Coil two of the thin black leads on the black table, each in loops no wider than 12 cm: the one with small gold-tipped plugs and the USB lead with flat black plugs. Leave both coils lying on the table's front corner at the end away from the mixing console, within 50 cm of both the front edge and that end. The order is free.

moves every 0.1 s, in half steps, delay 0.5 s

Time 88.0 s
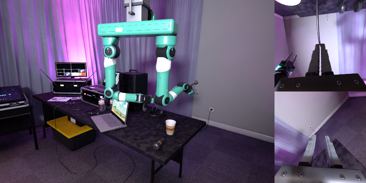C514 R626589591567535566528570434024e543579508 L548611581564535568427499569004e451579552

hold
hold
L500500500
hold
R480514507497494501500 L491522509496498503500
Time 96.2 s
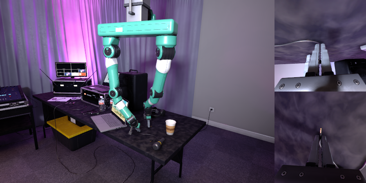C514 R530673599509595530508529405006e537574536 L507674578526571565407500536004e460579549

R503498504491596525500 L495484543503518499500
R502500501495620522500 L496490553504522497500
R500500500496630520500 L499494555504524497500
R500500500496634520500 L508496552504526497500
R500500500497634521500 L513498551504526497500
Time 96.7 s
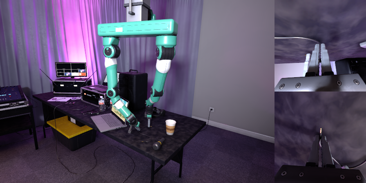C514 R530673599500598518488518402006e539572544 L506671580527572564408500539004e452579552

R501500498497634521500 L519498545504526497500
R501500498497634521500 L522498539504524497500
R500500500497634521500 L526498531504516497500
R499500502497636521500 L533500523504508497500
R500500500497636521500 L538500514504504497500
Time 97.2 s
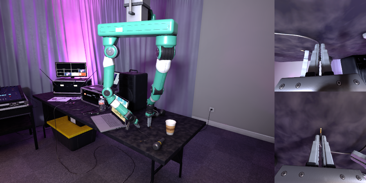C514 R530673599498599515416507446006e539571545 L506669590538570560415500553004e444579551

R500500500497634521500 L539500508
R500500500497634521500 L538500501503500499500
R500500500497634521500 L536500497504500497500
R500500500497634521500 L530500491
R500500500497634521500 L524502490504500497500
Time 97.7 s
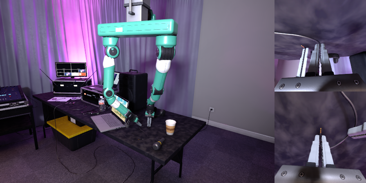C514 R530673599498599515404493529006e539571545 L511669597546568557422501563004e447579549

R500500500497634521500 L516502488
R500500500497628521500 L511502488504500497500
R500500500498592515500 L506500490
R500500500500552509500
L499502497
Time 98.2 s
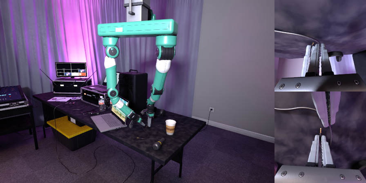C514 R530673599498599515480485597006e539571545 L519669597548566558423500563004e455579552

hold
hold
hold
hold
hold
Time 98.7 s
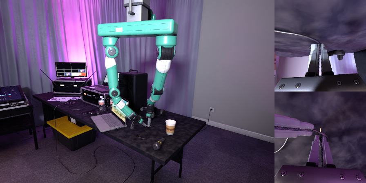C514 R530673599497599515547488588006e539571545 L521669596549564560423500563004e457579552

R503498504502454492500
R503498504503414486500 L497502496
R508500498504404484500 L504506493
R512504491502420488510 L511510488
R518506485501440489507 L519512486
